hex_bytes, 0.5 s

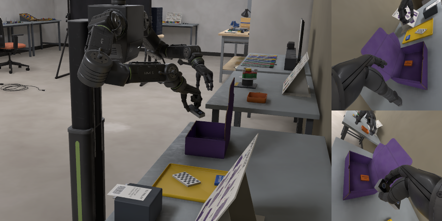R 113 416 1539, 18 98 11, 82 -21 53, 23, tips 13 22 104, 20 58 105, 6 57 105, -8 34 48, -18 34 44. L 189 409 1873, 9 98 -16, -50 18 85, 81, tips 13 11 103, 20 -89 104, 5 -89 105, -8 -34 55, -18 -33 50. Base. Camera 1458, 1 27 96, 100 -2 0

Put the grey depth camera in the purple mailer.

7C87F3814802802801E628008008008008008007FF7F47F38018117ED7FD80C7F38067C98117F77FF8000008008008008008008008008008008008008008008008007A790D798
